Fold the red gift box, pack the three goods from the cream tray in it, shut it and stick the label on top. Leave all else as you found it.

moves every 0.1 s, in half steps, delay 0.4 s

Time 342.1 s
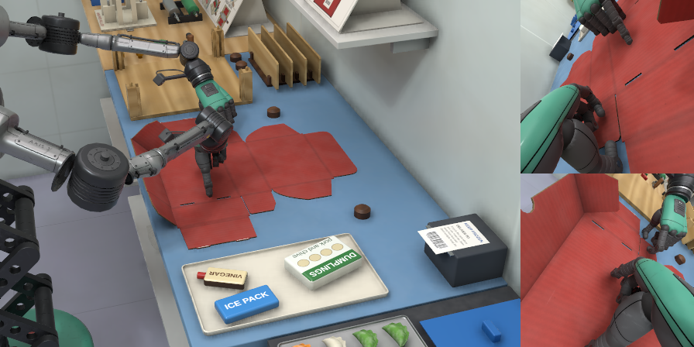C532 R465741630500600499480501598075t515485622i515608623m506544575r490540566l479539559e428682539 L471743687522597493456517588023t516479607i517427607m506456574r490460567l479461560e373682708

L507506493
Lt502497500
L507498493
L507490493
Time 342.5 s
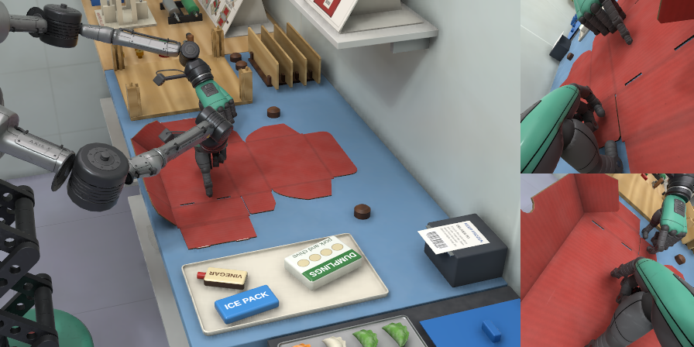C532 R466741630500600499480501598075t515485622i515608623m506544575r490540566l479539559e428682539 L472743687522597493456516588023t516479606i517427607m506456574r490460567l479461560e374677709

Ri502501499 L506482492
L507478490
L509476486t502495498
L509474483
L510474479
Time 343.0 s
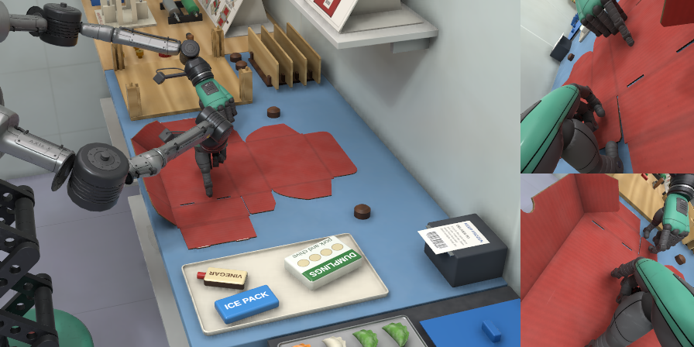C532 R465741630500600499480501598075t515485622i515608623m506544575r490540566l479539559e427682539 L472742687522597493456516588024t516480607i517427607m506456574r490460567l479461560e374676709

L512476475
L513480470t503494498
L515484469e507486499
L513488468
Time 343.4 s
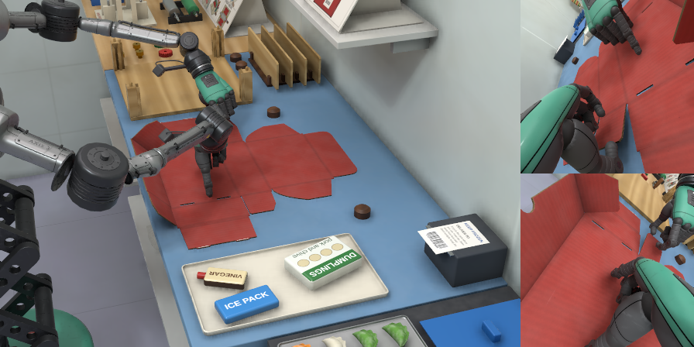C532 R465741630500600499480501598075t515485622i515608623m506544575r490540566l479539559e427682539 L472735685523597493456517588024t516480607i517427607m506456574r490460567l479461560e373674711

L516494476t502496500
L528498506496506499500
L538504536493510493500t502498501
L529522550492514491500t500501502
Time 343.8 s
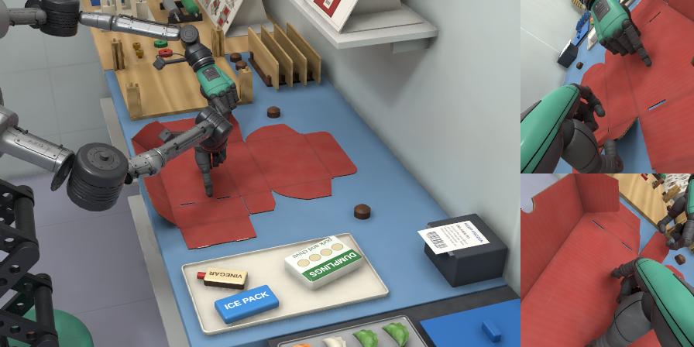C532 R465741630501600499480501598075t515485622i515608623m506544575r490540566l479539559e427682539 L474729681523597493456517588021t517478605i517427607m506456574r490460567l479461560e374671712

L511540548490516490500t499503501
L499554540493514490500t498504501
L498560530494510491500
L498554516496506496500
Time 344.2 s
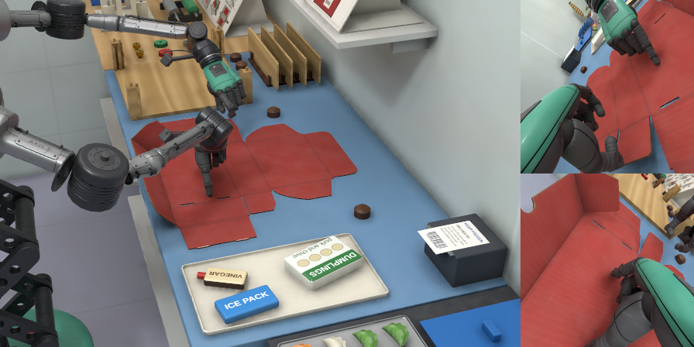C532 R465741630500600499480501598075t515486622i515608623m506544575r490540566l479539559e428682539 L479728683525596489461521590018t519475605i517427607m506456574r490460567l479461560e379671708

L499542504
L506526494e526498458
L513512485501500501500e520496469
L517504469e496504507
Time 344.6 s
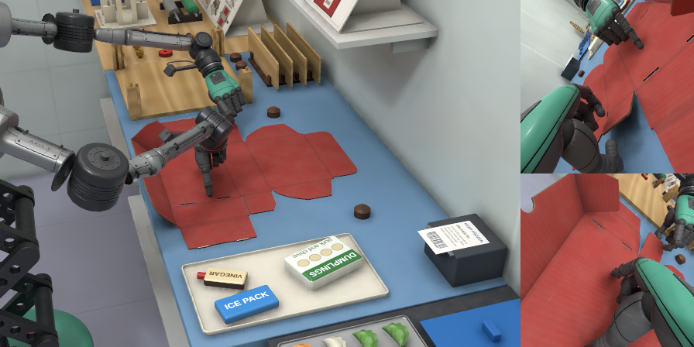C532 R465741630501600499480501598075t515486622i515608623m506544575r490540566l479539559e428682539 L478738690531593480472529592022t517479606i517427607m506456574r490460567l479461560e385676697

L516504468e480510531
L513492470
L512478475501500501500
Ri502500500 L515468475508498503500
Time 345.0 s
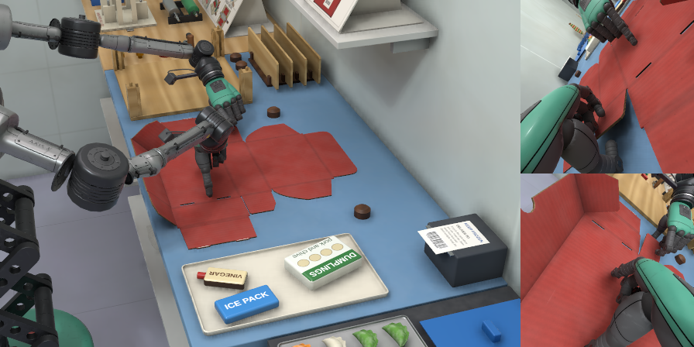C532 R465741630500600499480501598075t515486622i515608623m506544575r490540566l479539559e428682539 L478742687531593480472528592023t517479607i517427607m506456574r490460567l479461560e390677689

L516466471515496507500
L518472461520494509500
L520480452518494507500
L521488447511498506500
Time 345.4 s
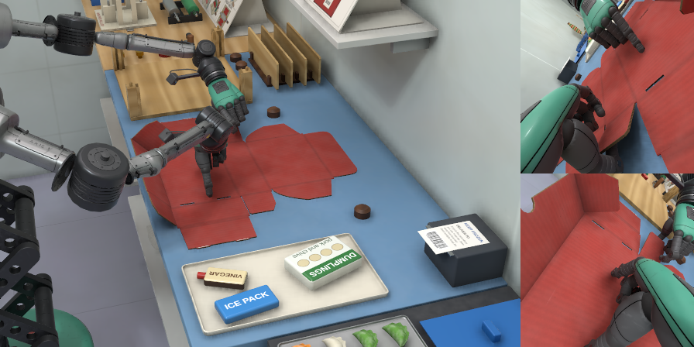C532 R466741630500600499480501598075t515486622i515608623m506544575r490540566l479539559e428682539 L480738681530594482472526592023t517479607i517427607m506456574r490460567l479461560e386677696

L522498445
L522512445t500499499
L521524449
L518534458500500500500
